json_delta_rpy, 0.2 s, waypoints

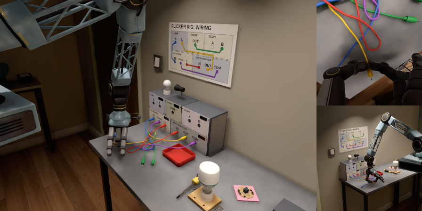R 571 49 29, -12 -9 -99, -78 -61 15, 3, tips 0 -15 158, 30 117 163, 0 11 160, -30 116 164. Base. Camera -19 -688 620, 71 59 -38, 64 -77 -1

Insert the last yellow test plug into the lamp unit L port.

{"arm": {"position": {"x": 0.1, "y": 0.0, "z": 14.9}, "rotation": {"roll": 0.0, "pitch": 0.1, "yaw": -0.1}, "grip": 0.00, "thumb": {"thumb_x": 0.0, "thumb_y": 6.0, "thumb_z": -3.1}, "index": {"index_x": 0.0, "index_y": -6.9, "index_z": 5.4}, "middle": {"middle_x": 0.0, "middle_y": -9.0, "middle_z": -5.0}, "ring": {"ring_x": 0.0, "ring_y": -8.0, "ring_z": 5.0}}, "base": {"forward": -0.1, "left": 0.0, "turn_left": 0.0}}
